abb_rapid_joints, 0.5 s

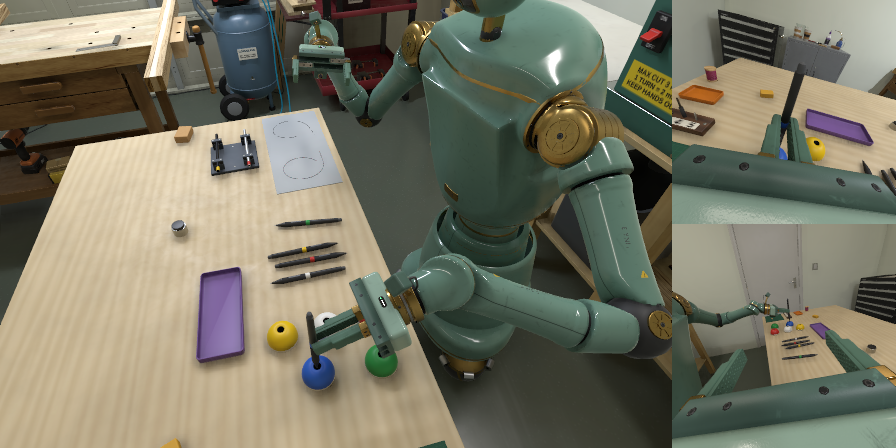R joints 28 30 32 136 -99 100 -61, 417 -226 226, 36 93 -7, 93 -35 13, 110. L joints 38 59 -21 119 30 -51 -119, 652 338 110, 97 -8 -24, -9 -100 0, 11. Torso joints 169. Camera 722 622 635, -25 -66 -70, -92 39 -4
T_ROB_R: MoveAbsJ [27.7,29.6,32.3,136.0,-99.2,99.8,-61.1], vmax, fine, tool0;
T_ROB_R: g_MoveTo 110.0;
T_ROB_L: MoveAbsJ [37.7,58.6,-21.0,119.2,30.1,-51.0,-118.9], vmax, fine, tool0;
T_ROB_L: g_MoveTo 10.7;
Set_torso [168.7];

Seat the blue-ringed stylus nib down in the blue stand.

T_ROB_L: MoveAbsJ [36.3,57.9,-21.2,118.6,27.9,-49.6,-118.8], vmax, fine, tool0;
T_ROB_L: g_MoveTo 0.0;
